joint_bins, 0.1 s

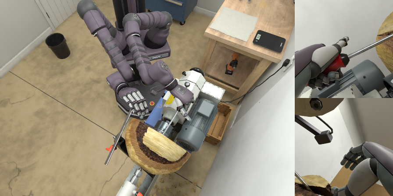R joints -18 25 -8 108 -17 -59 -15, 771 -111 1302, 94 22 -26, 21 24 95, 58, tips 15 5 140, 21 79 140, 4 78 140, -12 79 136, -27 82 120. L joints -64 74 -79 76 6 34 63, 766 93 1184, 37 15 -92, -71 -60 -38, 0, tips 71 -110 88, 21 -23 66, 5 -26 56, -11 -26 54, -26 -31 68. Torso joints 573. Camera 1102 -148 2053, -47 9 -88, 24 97 -3

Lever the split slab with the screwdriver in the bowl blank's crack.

128 128 128 128 128 128 128 130 128 128 128 128 128 128 128 128 128 128 128 128 128 128 128 129 127 128 125 126 130 125 0 128 128 128 128 128 128 128 128 128 128 128 128 128 128 128 128
